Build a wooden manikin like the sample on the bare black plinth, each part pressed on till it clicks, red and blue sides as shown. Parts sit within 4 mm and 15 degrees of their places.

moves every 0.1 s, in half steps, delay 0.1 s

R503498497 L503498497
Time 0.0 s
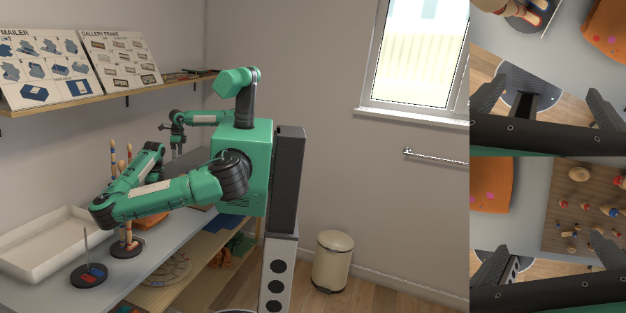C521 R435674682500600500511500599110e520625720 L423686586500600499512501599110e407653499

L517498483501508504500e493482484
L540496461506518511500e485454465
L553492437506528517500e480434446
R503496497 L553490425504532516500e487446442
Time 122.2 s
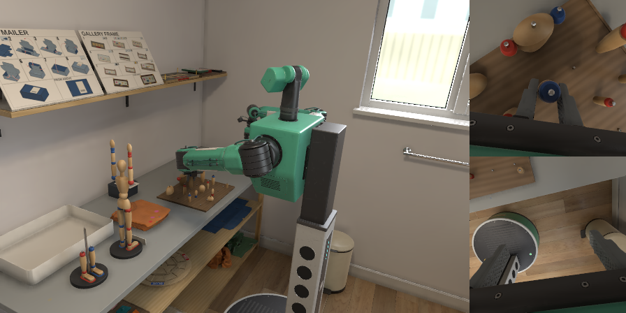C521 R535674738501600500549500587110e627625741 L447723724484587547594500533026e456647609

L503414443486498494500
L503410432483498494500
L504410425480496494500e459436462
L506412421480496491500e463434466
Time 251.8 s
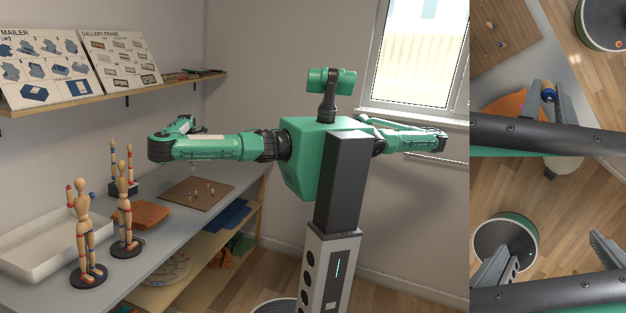C521 R679674713500600500596500529110e748624651 L458667645517598509543501410018e439615551

L476450400497496500500e547452403
L475450398497496500500e554456404
L473450397499494501500e561464408
L473452397499494501500
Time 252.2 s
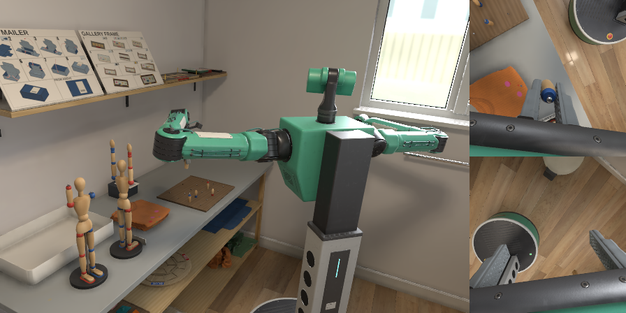C521 R679674713500600500596500529110e748625651 L454658627516598509546500411018e449605529

L473450397499494501500
L473450400499494501500
L471450399499494501500
L468452399499492501500
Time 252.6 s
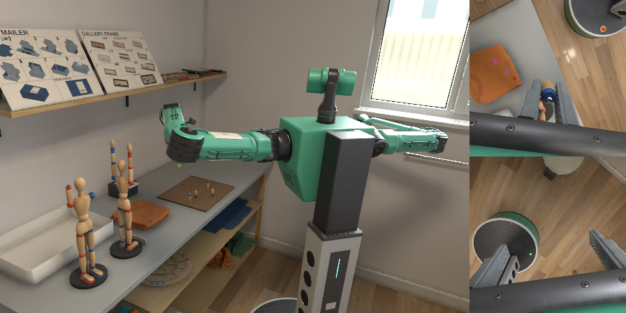C521 R679674713500600500596500529110e748625651 L448647603515598509550500413018e464599511

L468452399499492501500e565496446
L466452398497492500500
L464454401497490500500
L459456402499488501500
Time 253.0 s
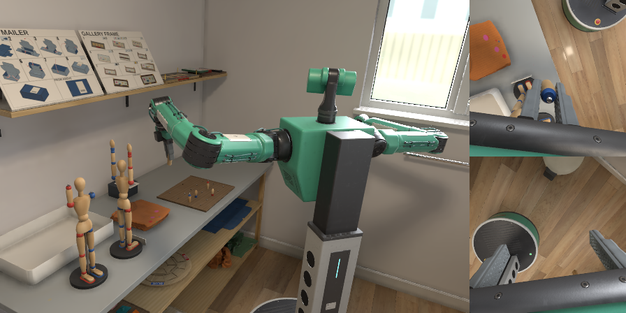C521 R679674713500600500596500529110e748625651 L441637582514599509555500417018e479597500

L456458402499486501500
L449460404499484501500
L445464408500480500500
L434472414500476497500
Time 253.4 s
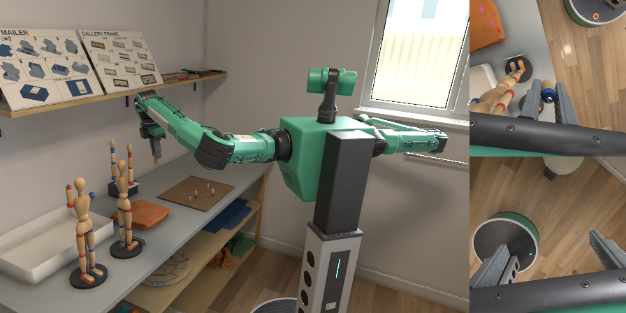C521 R679674713500600500596500529110e748625651 L431628562512599511564500423018e488596494

L422482419500474497500
L411494430501470499500
L404504440501466499500
L398518452501464499500
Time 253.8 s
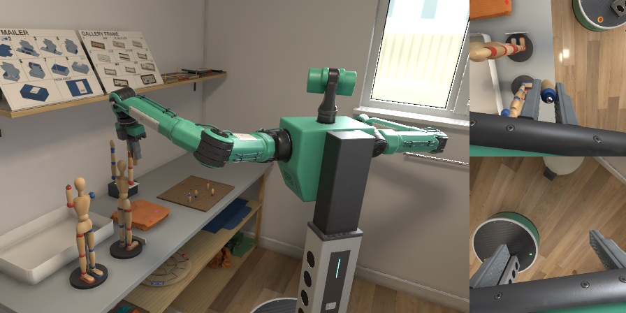C521 R679674713500600500596500529110e748625651 L415625546512598515578500438018e487594495

L395528460504464499500
L395538471504464499500
L398548477504464499500
L412554486503468500500
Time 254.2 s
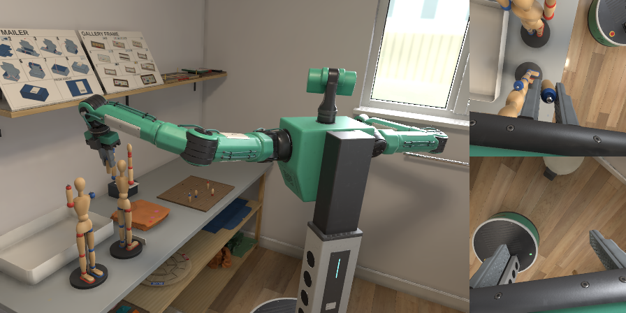C521 R679674713500600500596500529110e748625651 L393631538510597521591499460018e476596501

L428556490501474501500
L453554496501484501500
L475546500501490501500
L490528501
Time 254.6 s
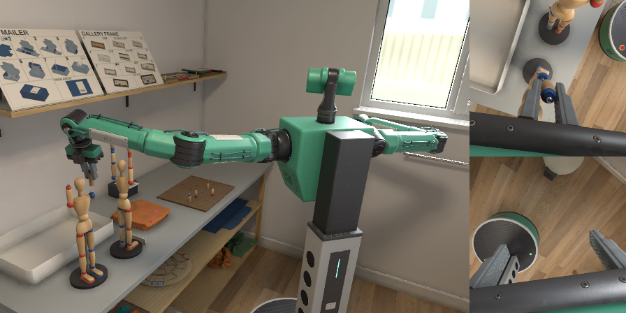C521 R679674713501600500596500529110e748625651 L380643535507597525597499475018e467601508

hold
hold
hold
hold
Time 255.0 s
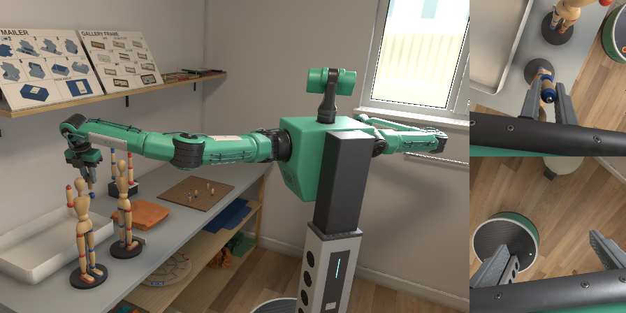C521 R679674713501600500596500529110e748625651 L379645536506597525597500476018e466603508

hold
hold
L503498500
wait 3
L503504497
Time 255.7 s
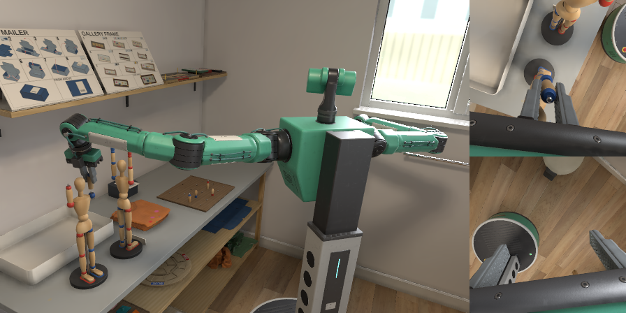C521 R679674713501600500596500529110e748625651 L379645536506597525597500476018e466603508

L503510497
L503510497
L501506499
L501506499
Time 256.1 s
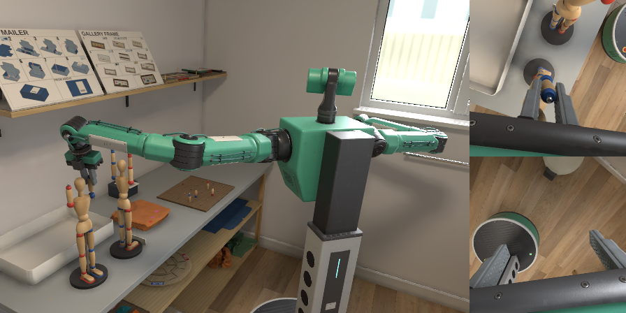C521 R679674713501600500596500529110e748625651 L379647536506597525597500476018e466603508

L503508500
L503512500
L501516499
L501516499
